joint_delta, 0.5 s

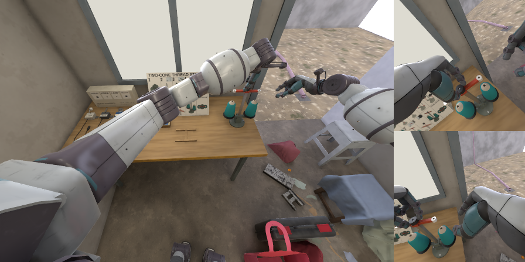R joints 66 53 -58 80 83 -38 40, 851 -300 282, 12 66 -74, 98 -17 0, 20, tips 21 30 153, 23 86 154, 8 54 93. L joints 76 5 -62 70 27 -85 57, 849 -129 291, 0 1 -100, -100 -7 0, 0, tips 5 -43 153, 39 -71 155, 9 -55 87. Torso joints 558. Base. Camera 116 15 752, 61 13 -78, 20 -98 0

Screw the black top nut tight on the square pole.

R500500500500500500500501t500500500i500500500m500500500 L500500500500500501500515t509511500i491489500m500500499 B500500500
